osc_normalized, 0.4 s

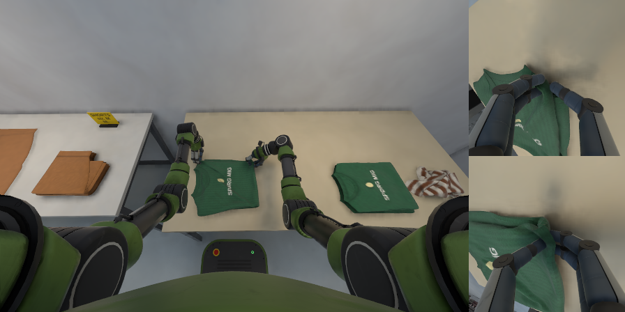R 577 -99 832, 0 34 -94, 2 -94 -34, 0, tips 0 -8 142, 12 9 145, -12 9 145. L 600 209 830, -41 0 -91, 88 -26 -40, 9, tips 0 13 144, 12 -12 145, -12 -14 146. Base. Head 0 57. Camera 105 0 1661, 54 0 -84, 0 -100 0

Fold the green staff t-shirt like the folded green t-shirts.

[0.000, 0.000, 0.000, 0.000, 0.000, 0.000, 1.00, 0.000, 0.000, 0.000, 0.000, 0.000, 0.000, 0.000, 0.000, 0.000, 0.020, 0.000, 0.001, 0.000, 0.000, 0.000, 0.54, 0.000, 0.038, -0.002, 0.000, -0.045, -0.003, 0.000, -0.047, -0.002, 0.000, 0.000, 0.000, 0.000, 0.000]
